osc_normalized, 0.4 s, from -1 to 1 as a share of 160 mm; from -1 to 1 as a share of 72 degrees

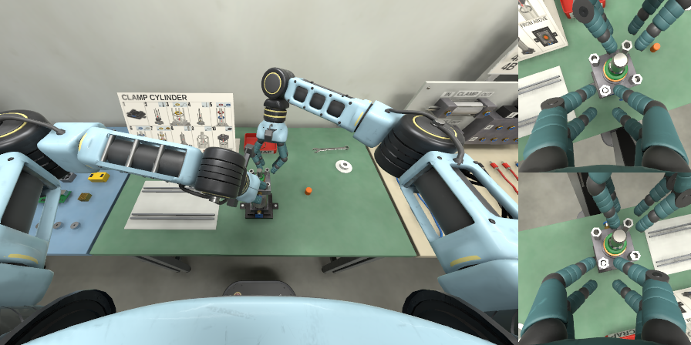R 455 -26 198, -44 10 -89, 22 98 0, 23, tips 19 -19 131, 19 19 131, -19 19 131, -19 -19 131. L 372 30 194, 39 -13 -91, -33 -94 0, 22, tips 19 19 131, 19 -19 131, -19 -19 131, -19 19 131. Base. Head 0 54. Camera 127 1 620, 58 0 -81, 0 -100 0

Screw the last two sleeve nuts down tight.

[0.003, -0.001, -0.005, 0.000, 0.000, 0.000, 0.59, 0.000, 0.000, 0.000, 0.000, 0.000, 0.000, 0.000, 0.000, 0.000, 0.000, 0.000, 0.000, 0.000, -0.008, 0.000, -0.001, -0.010, 0.027, 0.60, 0.000, 0.000, 0.000, 0.000, 0.000, 0.000, 0.000, 0.000, 0.000, 0.000, 0.000, 0.000, 0.000, 0.000, 0.000, 0.000, 0.000]
